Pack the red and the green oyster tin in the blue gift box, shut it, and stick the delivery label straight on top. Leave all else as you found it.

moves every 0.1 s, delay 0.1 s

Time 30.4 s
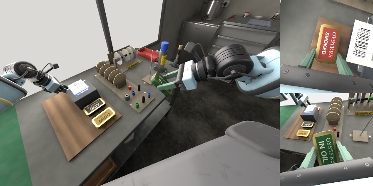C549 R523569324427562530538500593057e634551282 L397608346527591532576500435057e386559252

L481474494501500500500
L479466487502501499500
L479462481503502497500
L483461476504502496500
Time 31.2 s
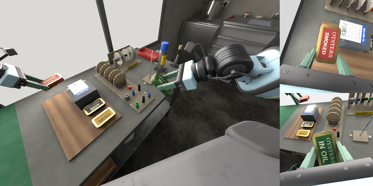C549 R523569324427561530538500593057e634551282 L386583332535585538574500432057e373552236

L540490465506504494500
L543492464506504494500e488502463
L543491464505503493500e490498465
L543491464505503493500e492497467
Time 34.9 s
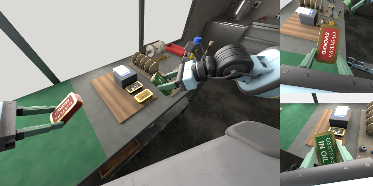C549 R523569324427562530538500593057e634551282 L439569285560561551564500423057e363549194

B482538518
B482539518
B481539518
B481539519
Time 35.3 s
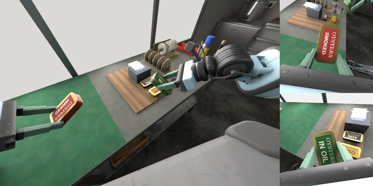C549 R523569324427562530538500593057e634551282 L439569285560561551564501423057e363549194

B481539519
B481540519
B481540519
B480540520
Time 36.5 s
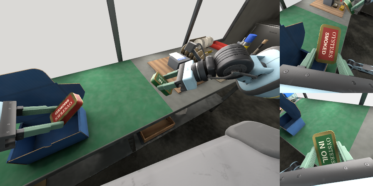C549 R523569324427562530538500593057e634551282 L439569285560561551564501423057e363549194

B484534517
B484533516
B485532515
B486530514
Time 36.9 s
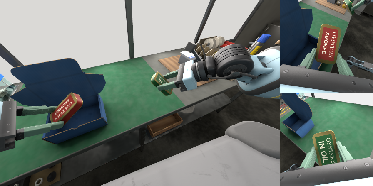C549 R523569324427562530538500593057e634551282 L439569285560561551564501423057e363549194

B487528514
B487527513
B488526512
B489524511
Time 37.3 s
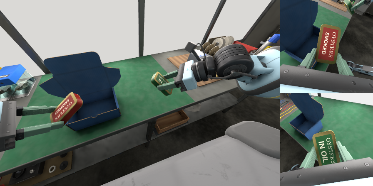C549 R523569324427562530538500593057e634551282 L439569285560561551564501423057e363549194

B490521510
B490519509
B491518509
B493516508
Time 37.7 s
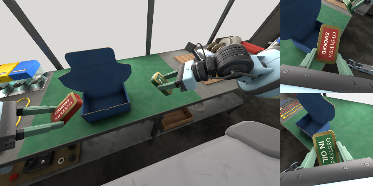C549 R523569324427562530538500592057e634551282 L439569285560561551564500423057e363549194

B494513506
B495511505
B496509505
B497507504
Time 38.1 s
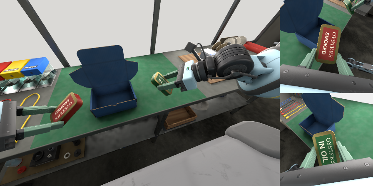C549 R523569324427562530538500593057e634551282 L439569285560561551564501423057e363549194

B498505502
hold
hold
L501500501
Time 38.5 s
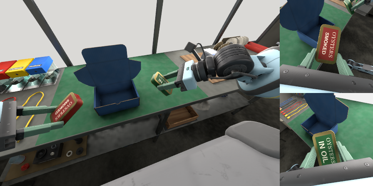C549 R523569324427562530538500592057e635551282 L439569285561561551564501423057e363549194

L502501504499497500500
L504502507497493501500
L508504513495489501500
L511505519494485502500
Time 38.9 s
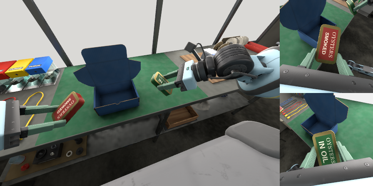C549 R523569324427562530538500593057e634551282 L440570286558563552568499426057e363550197

L512505521494483502500
L512505521494482501500
L512506521493482501500
L512505521493482502500
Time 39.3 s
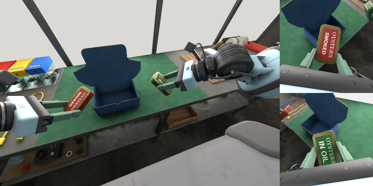C549 R523569324427562530538500593057e634551282 L445572295543570558583495445057e365554214

L513505520493482502500
L513506519493482502500e521498546
L512506519493483502500
L512506519493483502500
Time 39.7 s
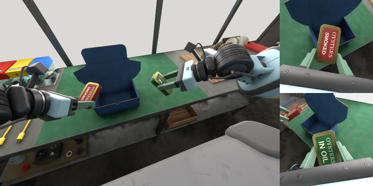C549 R523569324427562530538500592057e634551282 L451575304524577558595493469057e373555235

L513507519493482501500
L512508518493482501500
L512509518493483502500
L512509517493483502500
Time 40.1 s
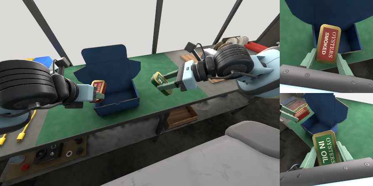C549 R523569324427562530538500592057e634551282 L456579312507584553600494496057e385555252

L512509517494483502500
L512509516494484502500
L510507512495488501500e524493518
L506504508497492501500e514490511
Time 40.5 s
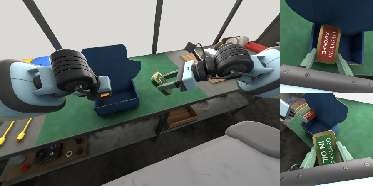C549 R523569324427562530538500593057e634551282 L461583319492589544598498522057e398554264

L502501504499496501500e506493505
Le503497502
hold
hold
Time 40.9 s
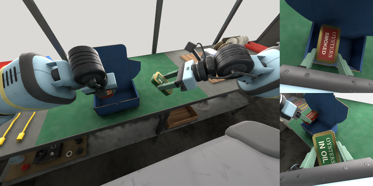C549 R523569324427561530538500593057e634551282 L463584322487591540596500530057e402551267

L499507503500500499500
L498516506
L498526506
L499533505
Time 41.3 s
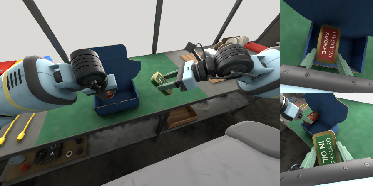C549 R523569324427562530538500593057e634551282 L463587323488591540596500530057e402553266

L499536503
L500535501
L500529500
L500522500
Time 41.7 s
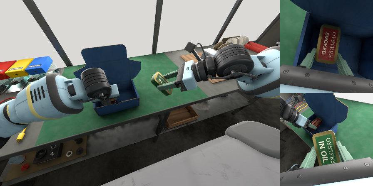C549 R523569324427562530538500593057e634551282 L462602324488591540596500529057e402561265

L500514500500499500500
L500508500500499500512
hold
L500501500
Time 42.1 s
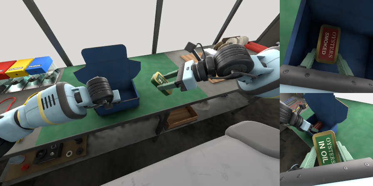C549 R523569324427562530538500593057e634551282 L462609324488591540595500530057e402565264

L500500500
hold
hold
L500491500
L500481500
